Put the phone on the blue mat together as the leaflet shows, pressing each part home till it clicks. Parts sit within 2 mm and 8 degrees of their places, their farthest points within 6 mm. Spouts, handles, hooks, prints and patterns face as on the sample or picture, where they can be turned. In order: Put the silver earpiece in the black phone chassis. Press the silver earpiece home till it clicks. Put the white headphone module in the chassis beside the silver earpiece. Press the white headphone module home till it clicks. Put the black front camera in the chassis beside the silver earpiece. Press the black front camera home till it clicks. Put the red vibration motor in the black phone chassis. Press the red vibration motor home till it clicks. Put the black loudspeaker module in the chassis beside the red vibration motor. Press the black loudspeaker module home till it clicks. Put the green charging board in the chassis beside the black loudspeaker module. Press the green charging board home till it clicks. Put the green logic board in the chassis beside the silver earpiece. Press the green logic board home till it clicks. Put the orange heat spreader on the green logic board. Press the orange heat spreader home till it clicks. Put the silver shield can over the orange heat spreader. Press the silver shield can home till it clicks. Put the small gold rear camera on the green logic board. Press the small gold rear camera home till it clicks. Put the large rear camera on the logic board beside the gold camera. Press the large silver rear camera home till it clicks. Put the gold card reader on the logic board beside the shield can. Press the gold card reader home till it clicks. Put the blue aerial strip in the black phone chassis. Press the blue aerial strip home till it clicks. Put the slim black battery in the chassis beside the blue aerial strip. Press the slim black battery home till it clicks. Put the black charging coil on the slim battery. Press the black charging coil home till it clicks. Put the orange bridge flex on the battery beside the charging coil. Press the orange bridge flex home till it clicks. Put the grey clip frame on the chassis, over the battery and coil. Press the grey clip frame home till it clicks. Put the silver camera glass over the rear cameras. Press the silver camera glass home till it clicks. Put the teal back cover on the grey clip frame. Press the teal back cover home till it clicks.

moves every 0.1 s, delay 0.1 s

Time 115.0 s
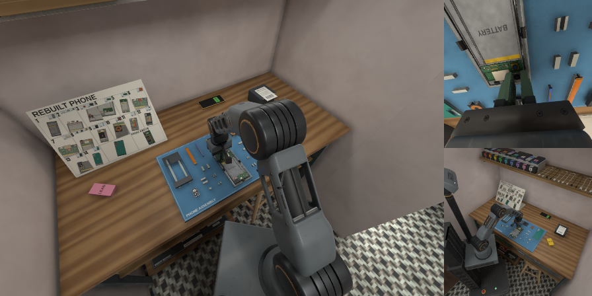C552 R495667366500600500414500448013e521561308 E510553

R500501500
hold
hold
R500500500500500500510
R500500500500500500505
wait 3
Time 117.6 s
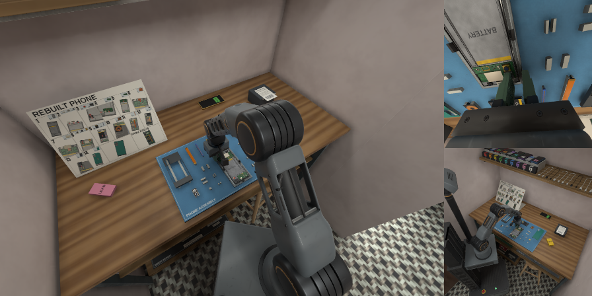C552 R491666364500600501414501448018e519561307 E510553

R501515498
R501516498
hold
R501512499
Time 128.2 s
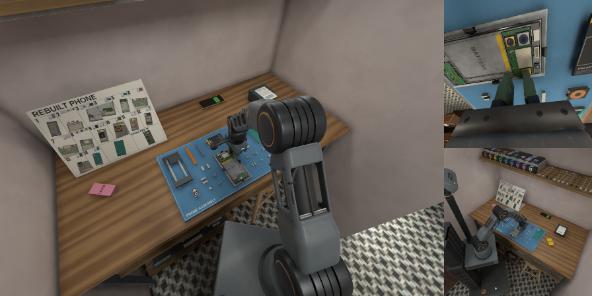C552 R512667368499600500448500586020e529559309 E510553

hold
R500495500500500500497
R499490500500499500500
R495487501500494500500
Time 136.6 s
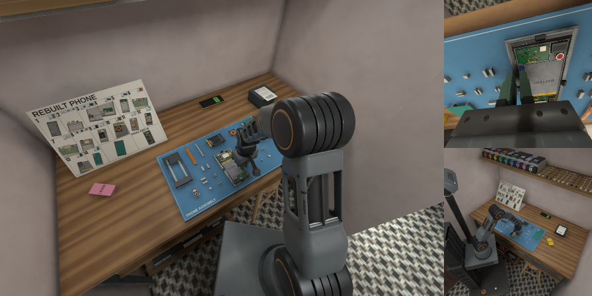C552 R520667353500600501414500449010e533552302 E510553

R500509499
R500511499
R500513499
R500515499
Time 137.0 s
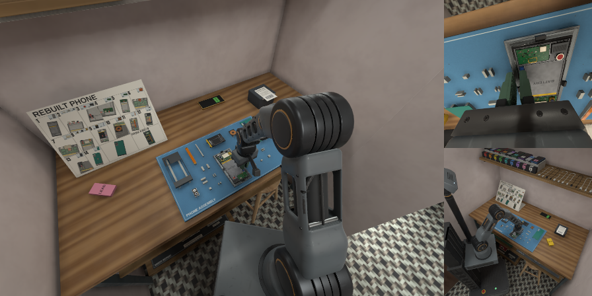C552 R520668354500600501414500449010e533552302 E510553

R500516499
hold
R500512499
R500505500
R500501500
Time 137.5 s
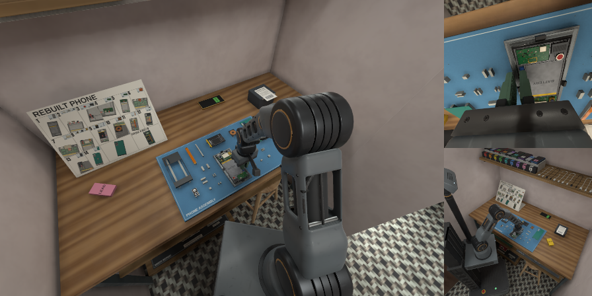C552 R520667353500600500414500449010e533552302 E510553

R500500500
hold
hold
R500496500500500500540
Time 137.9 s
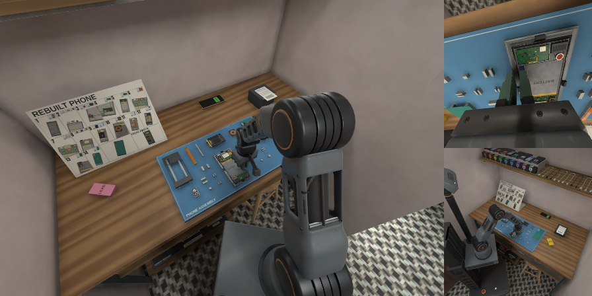C552 R520667353500600500414500449010e533552301 E510553

R499490501500499500540
R497486505500494500540
R493486511500487500540
R486488521500477500540
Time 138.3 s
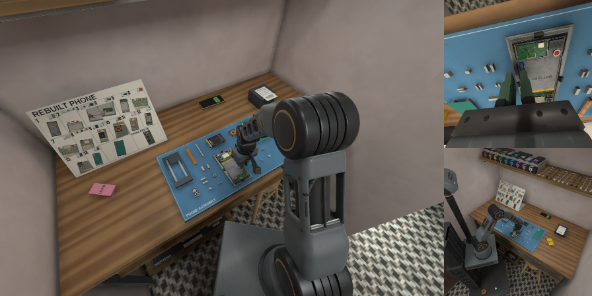C552 R520663355500600500417500444021e533550300 E510553

R480489528500468500540
R478491531500464500534
R478494532500463500500
R478497532500463500500
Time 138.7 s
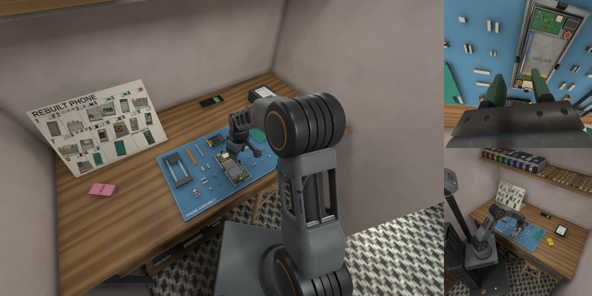C552 R511658366500600500452500412057e529555305 E510553

R478499532500464500500
R478501531500464500500
R478504532500463501500
R478507532501463501500
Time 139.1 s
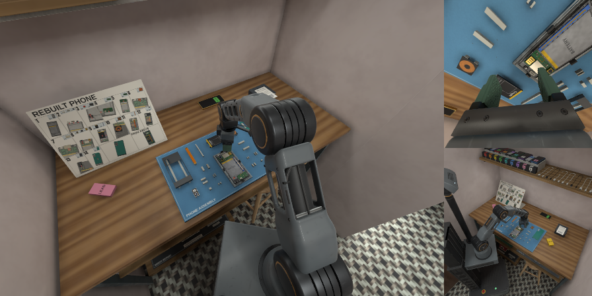C552 R500658382500600500512500401068e524566313 E510553

R479509530501465501500
R484510522500474500500
R490510514500484500500
R496506507501492500500
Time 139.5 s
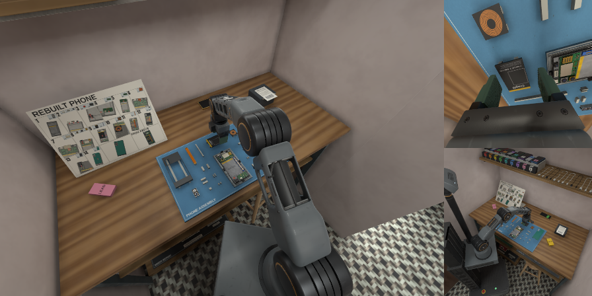C552 R494662391500600499548500412068e520577320 E510553

hold
hold
hold
R501504500
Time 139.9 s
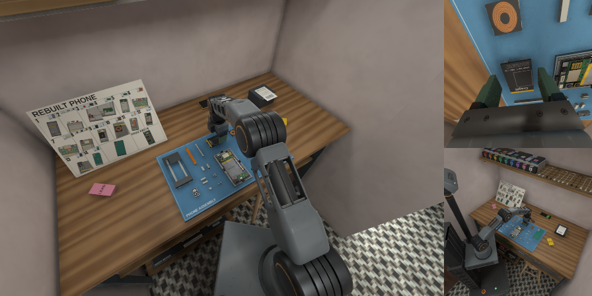C552 R493663392500600500552500414068e520578320 E510553

R501509500
R500511500
R500509500
R500506500
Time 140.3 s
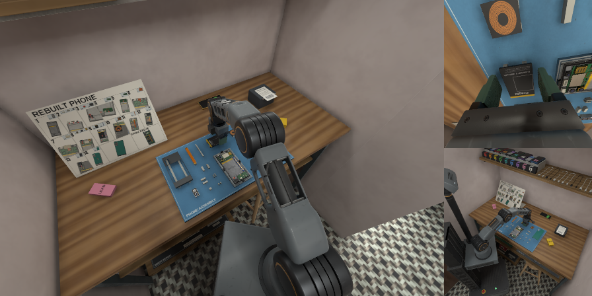C552 R493667392500600500551500414068e520580321 E510553

R500504500
R500502500
hold
hold
R500500500500500501483
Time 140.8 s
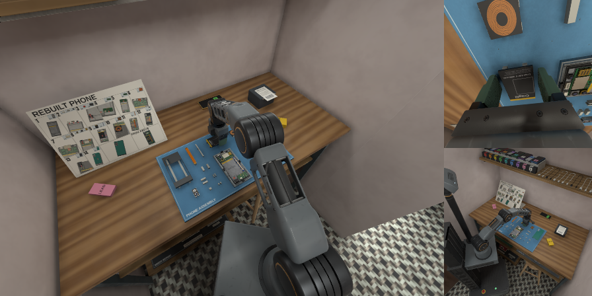C552 R493668392500600500551500414068e520580321 E510553

hold
hold
hold
hold
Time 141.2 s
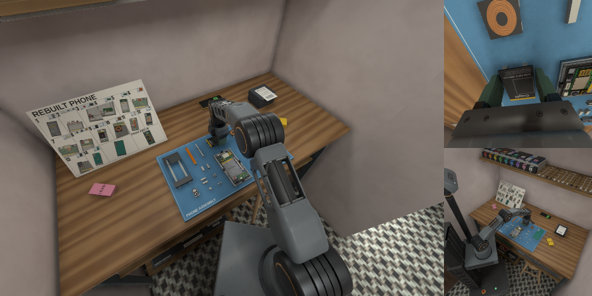C552 R493668392499600500551501414055e520580321 E510553

hold
R501497500
R501492500500500500494
R502489497500503500500
R503490491500509500500
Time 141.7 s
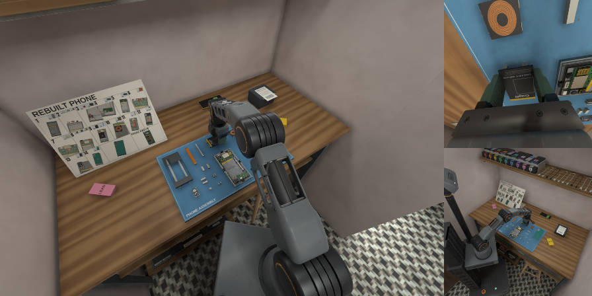C552 R493666392499600500551501414055e520578320 E510553

R507491482500518500500
R511492472500528500500
R514493465499534500500
R514494463499536500500
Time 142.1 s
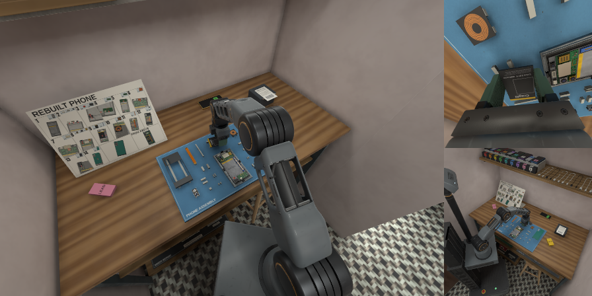C552 R498662381499600501514501401055e523567314 E510553

R514496464499537499500
R514498464499537499500
R514500463500537500500
R515501463500536500500
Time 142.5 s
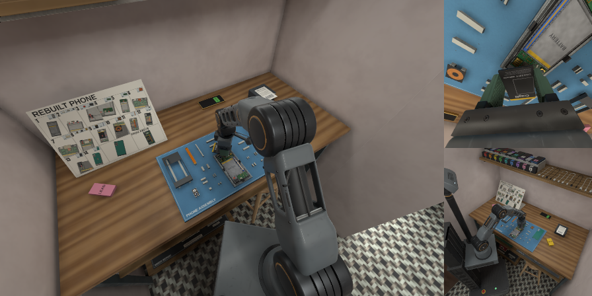C552 R504661365500600501460501408055e526556305 E510553

R515503463499536500500
R514505463499537500500
R512506469500532500500
R508506479500522500500
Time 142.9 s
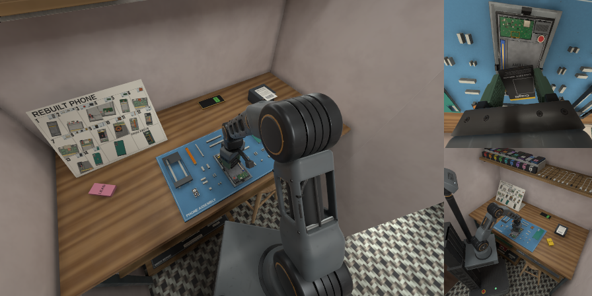C552 R509663351500600501423500436055e529550297 E510553

R505505489499512500500
R502502496
hold
hold
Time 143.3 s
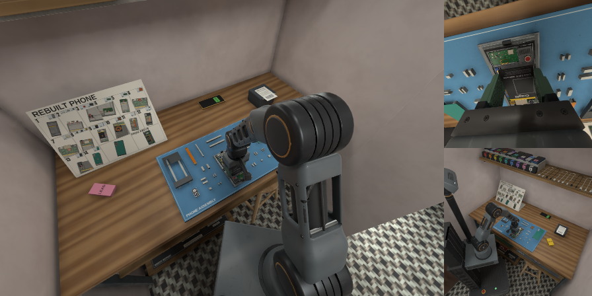C552 R511665347500600500414500449055e529549297 E510553

hold
R499503500501500500500
R499506501
R499506501
R500504500
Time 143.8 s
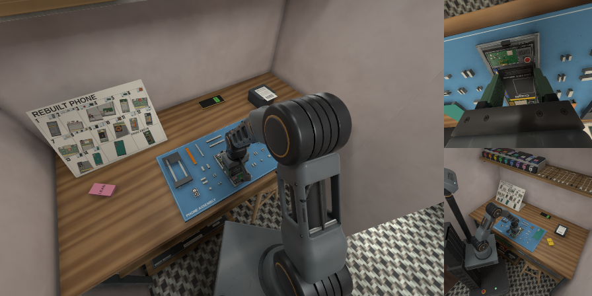C552 R511666347500600501414500448055e529550298 E510553

R500503500
R500503500
hold
hold
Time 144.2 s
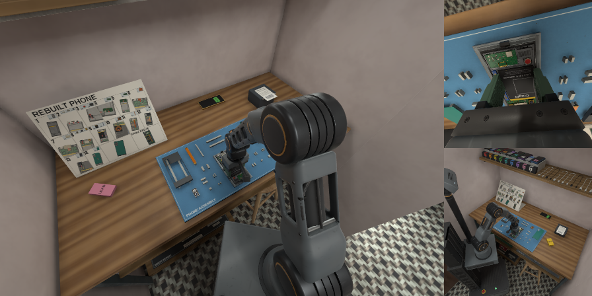C552 R511667348500600501414500449055e528551299 E510553

R500500500
hold
hold
hold
R500500500500500500510
R500500500500500500505
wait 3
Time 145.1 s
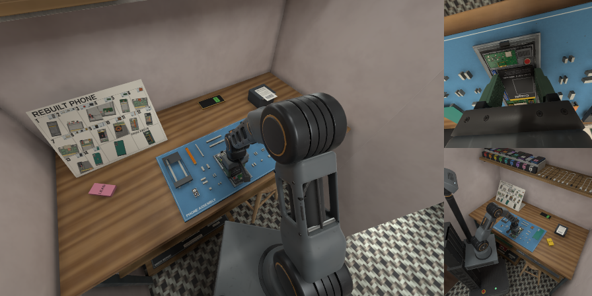C552 R511667347500600501414500448060e528551298 E510553

R501500500
R501499500
R500497500
R499495501
R498497503
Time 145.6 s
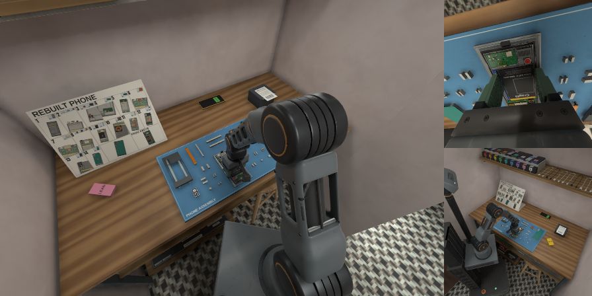C552 R511666348500600501414500448060e529550298 E510553

R498499504
hold
hold
hold
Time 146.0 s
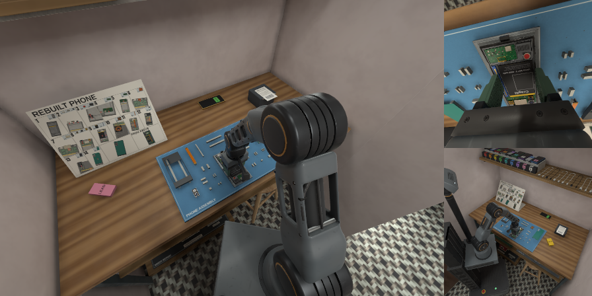C552 R510666349500600501414500448060e528550298 E510553

R500500500500500500478
hold
hold
hold
hold
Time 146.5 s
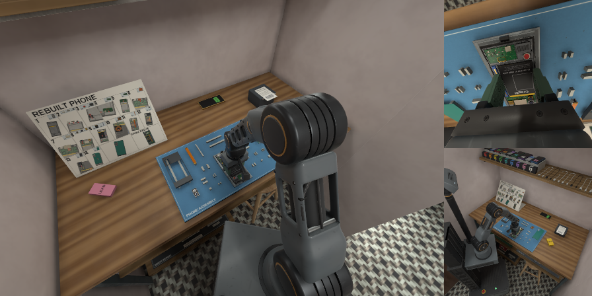C552 R510666349500600501414500448045e528550298 E510553

hold
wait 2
R500501500
R500502500
R500503499
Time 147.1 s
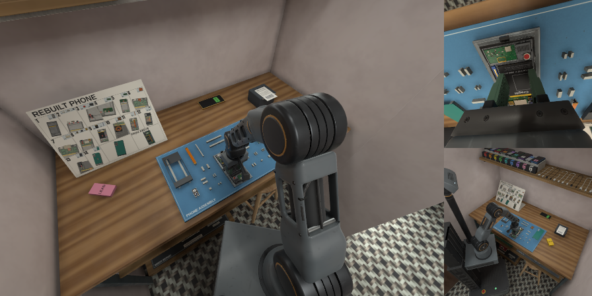C552 R510666349500600501414500448038e528551298 E510553

R501504499
R501505499
R501507499499500500500
R501509499
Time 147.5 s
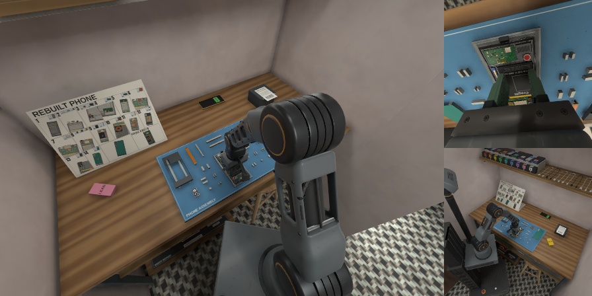C552 R510667349500600500414500448038e528551299 E510553

R501511499
R501513498
R501515498
R501517498
hold
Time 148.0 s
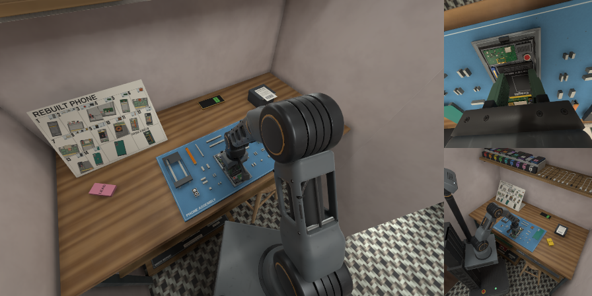C552 R510667349500600500414500448038e528551300 E510553

R501515498
R500507499
R500502499
R500501499
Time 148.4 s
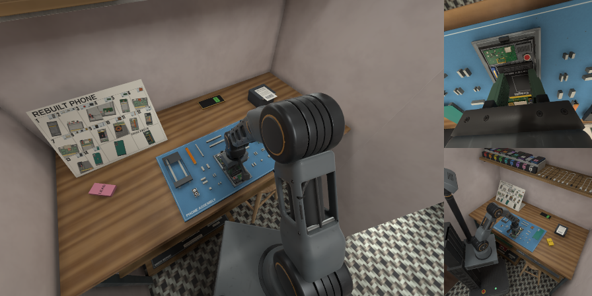C552 R510667349500600500414500448038e528551299 E510553

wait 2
R500496499500500500508
R501491501
R501487508
R501488516
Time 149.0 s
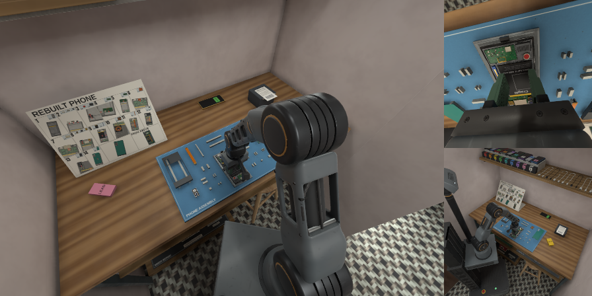C552 R510664349500600500414500448038e529550298 E510553

R500489529
R501491539
R502493544
R502495544
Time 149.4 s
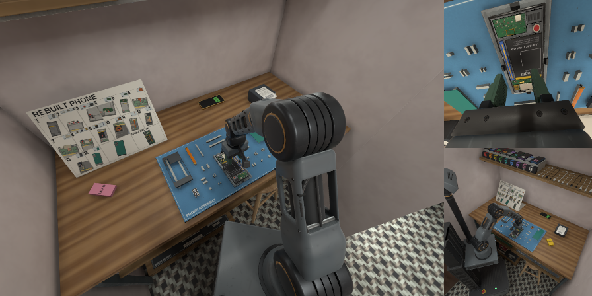C552 R511660363500600500414500448046e529554304 E510553

R501497544
R501499545
R501502546
R502505545
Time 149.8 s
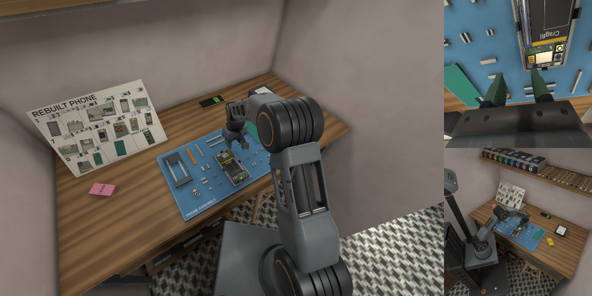C552 R511659382500600500414500448046e529565314 E510553

R502507544
R501509542
R501510532
R501510520
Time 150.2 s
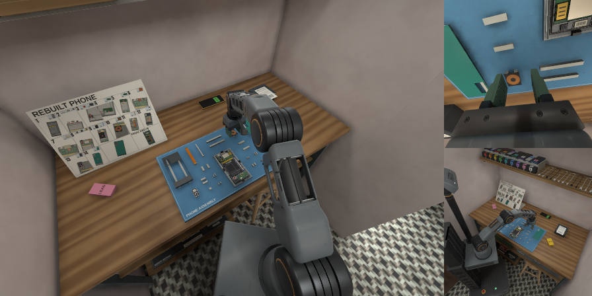C552 R512662401500600499414500448046e529582324 E510553

R500506509
hold
hold
hold
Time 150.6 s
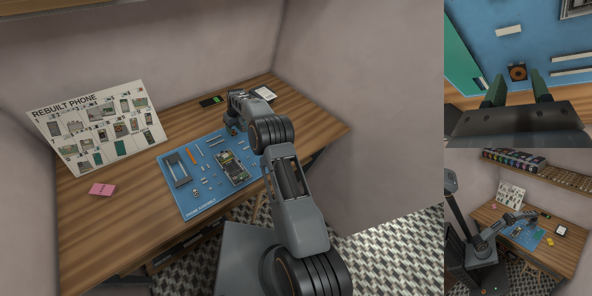C552 R512664404500600500414500448046e529585326 E510553

R500504501
R500509501
R500511500
R500509500
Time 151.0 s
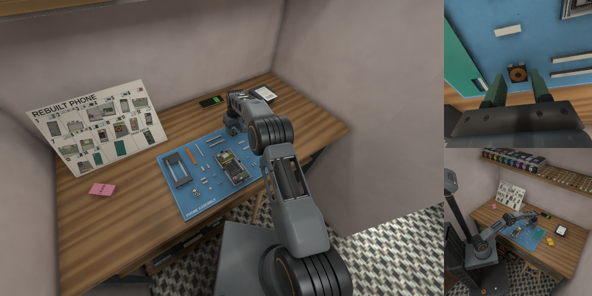C552 R512666404500600500414500448046e529587326 E510553

R500506500
R500504500
R500502500
hold
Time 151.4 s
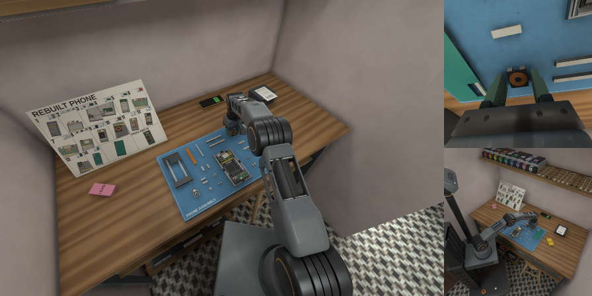C552 R512669404500600500414500448046e529588327 E510553

hold
R500500500500500500485
hold
hold
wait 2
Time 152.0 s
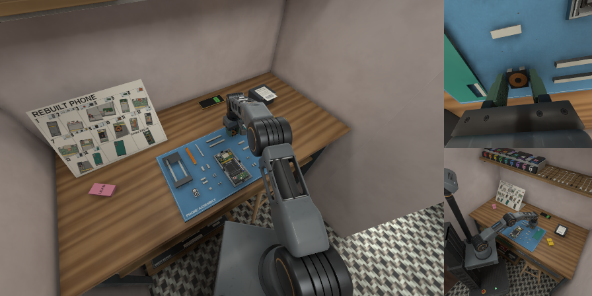C552 R512669404500600500414500448034e529588327 E510553

hold
R500499500
R500494500501500500497
R500489499
R499487491
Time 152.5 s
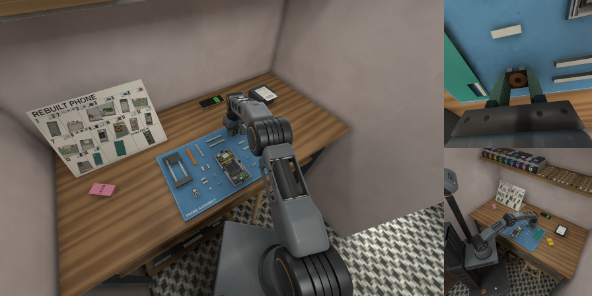C552 R512667404500600501414500448033e529586326 E510553

R498488481
R497489466
R496491454
R495493448
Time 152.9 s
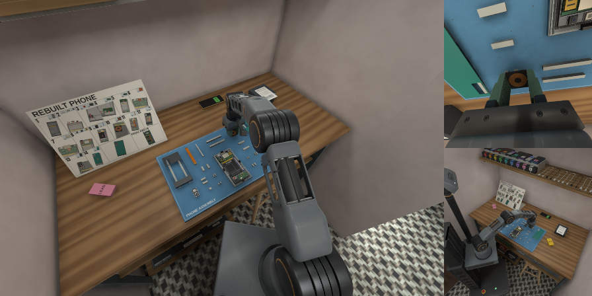C552 R511663393500600501414500448033e528571318 E510553

R495495446
R495498446
R495501447
R495503447
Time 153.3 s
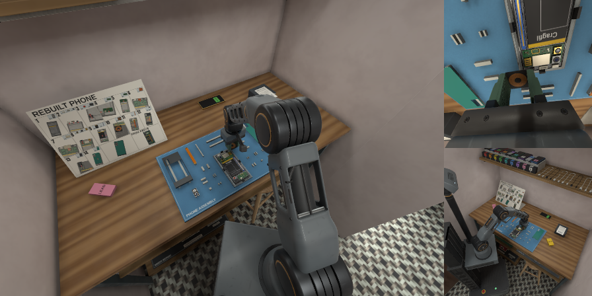C552 R508661368500600502414501448033e528556306 E510553

R496505449
R497507462
R498507476
R499505490
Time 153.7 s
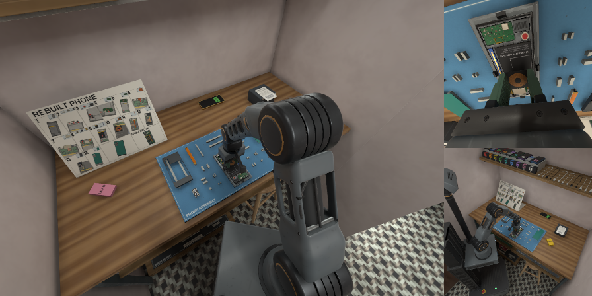C552 R507664351500600501414501448033e527550298 E510553

hold
hold
R500500500
hold
R500503500499499500500
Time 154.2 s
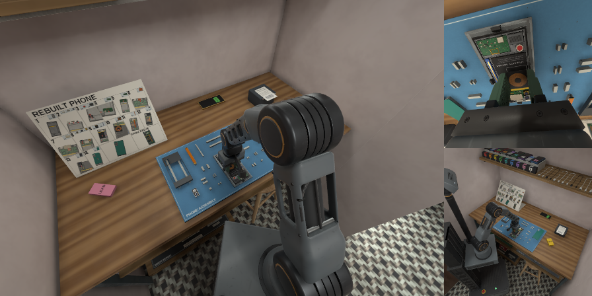C552 R507664350500600501414500448033e527551298 E510553

R500506500
R500506500
R500504500
R500503500
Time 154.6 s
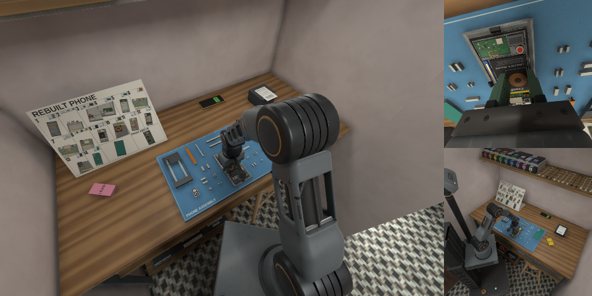C552 R507667350500600500415500448033e527552300 E510553

R500503500
hold
hold
R500500500
hold
hold
hold
R500500500500500500505
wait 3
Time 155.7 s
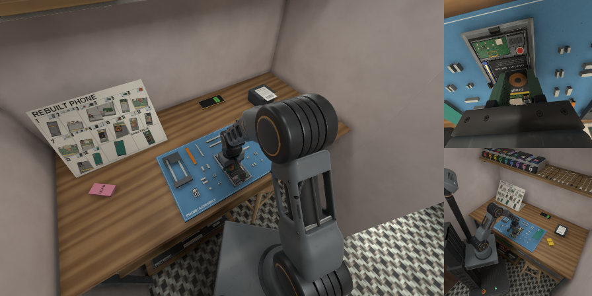C552 R507667350500600500415500448033e526552300 E510553

hold
hold
hold
R500497500
R499495499
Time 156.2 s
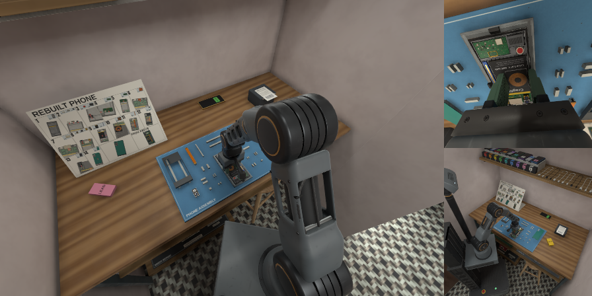C552 R507666350500600500415500448038e527552299 E510553

R495496496
R490498494
R488500493
R489502493
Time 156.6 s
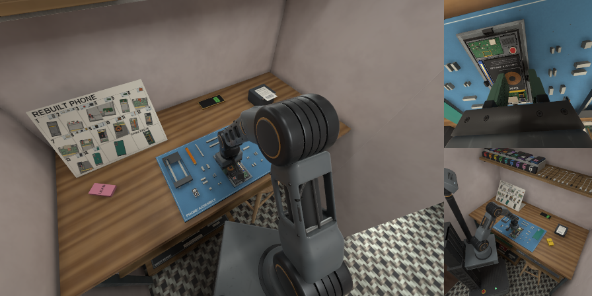C552 R503665348500600500415500448038e525551298 E510553

R494503496
R499503499
R500504500
R500505500
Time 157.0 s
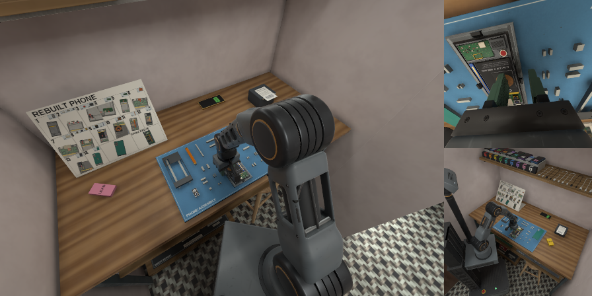C552 R501667347500600501415500448038e524551298 E510553

R500507500
R500509499
R501511499499500500500
R501513499
